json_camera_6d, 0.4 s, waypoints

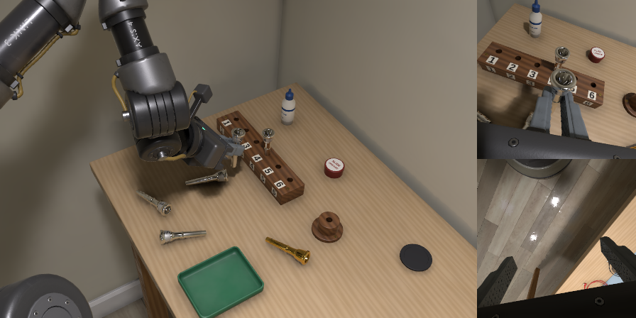R -112 315 563, -1 69 72, 24 -70 67, 110. L -9 -23 1039, 61 9 79, 63 55 -55, 13. Camera 1623, 1 -69 -72
{"right": {"position": [-0.112, 0.315, 0.563], "rotation": [-0.970, -0.180, 0.161, 0.241, -0.700, 0.672], "gripper": 0.110}, "left": {"position": [-0.009, -0.023, 1.039], "rotation": [0.487, -0.827, -0.281, 0.629, 0.555, -0.545], "gripper": 0.013}}

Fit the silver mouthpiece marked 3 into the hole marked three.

{"right": {"position": [-0.113, 0.314, 0.563], "rotation": [-0.970, -0.179, 0.162, 0.241, -0.700, 0.672], "gripper": 0.110}, "left": {"position": [0.003, -0.070, 1.081], "rotation": [0.485, -0.799, -0.356, 0.544, 0.594, -0.592], "gripper": 0.000}}
